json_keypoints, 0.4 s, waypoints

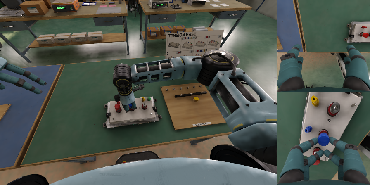R 382 17 95, 0 0 -100, -93 -36 0, 22, tips 18 -19 131, 19 19 131, -19 7 128, -19 -7 127. L 378 363 310, 0 0 -100, 0 -100 0, 112, tips 19 66 131, 19 -66 131, -19 -66 131, -19 66 131. Base. Camera 124 -6 573, 57 -8 -81, -13 -99 0
{"right": {"points": [382.8, 16.5, 215.4, 401.8, 24.2, 95.3, 362.6, 9.0, 95.5], "thumb": [18.1, -18.9, 130.7], "index": [18.6, 19.4, 131.2], "middle": [-18.6, 7.3, 127.6], "ring": [-18.6, -7.0, 127.2]}, "left": {"points": [378.4, 362.7, 429.9, 378.1, 296.9, 309.9, 378.1, 428.6, 309.9], "thumb": [18.6, 66.1, 131.0], "index": [18.6, -66.1, 131.0], "middle": [-18.6, -66.1, 131.0], "ring": [-18.6, 66.1, 131.0]}, "base": [0.0, 0.0, 0.000]}

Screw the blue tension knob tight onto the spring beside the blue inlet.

{"right": {"points": [401.1, 13.0, 215.0, 412.1, 4.6, 95.0, 390.4, 20.6, 95.0], "thumb": [18.5, -9.6, 127.9], "index": [18.6, 5.8, 126.8], "middle": [-18.6, 7.3, 126.6], "ring": [-18.6, -8.0, 127.2]}, "left": {"points": [378.7, 362.1, 430.3, 378.5, 296.4, 310.2, 378.5, 428.1, 310.3]}, "base": [-0.1, -0.2, -0.001]}
